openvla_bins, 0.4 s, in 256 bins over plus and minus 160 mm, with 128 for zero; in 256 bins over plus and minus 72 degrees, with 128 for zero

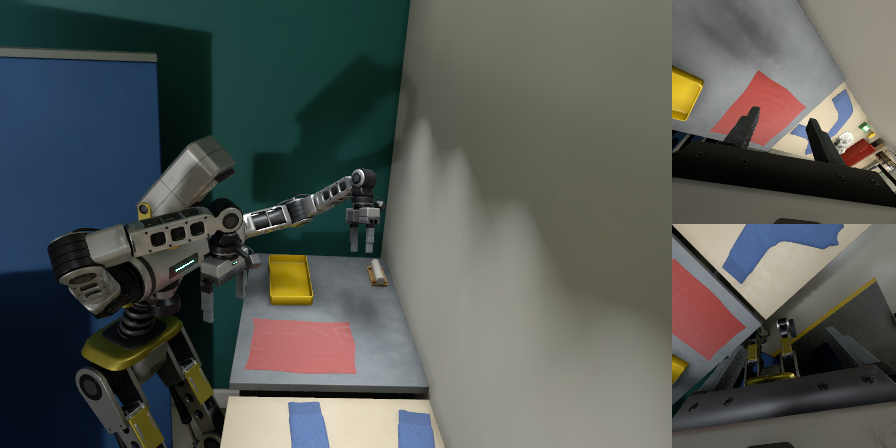R -243 176 1221, -8 93 37, -41 31 -86, 110. L 77 73 1676, -3 100 -1, 56 1 -83, 65. Base. Camera 930, 8 -93 -37

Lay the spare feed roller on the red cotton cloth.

128 128 128 128 128 128 255 133 153 220 142 97 129 152 128 128 128
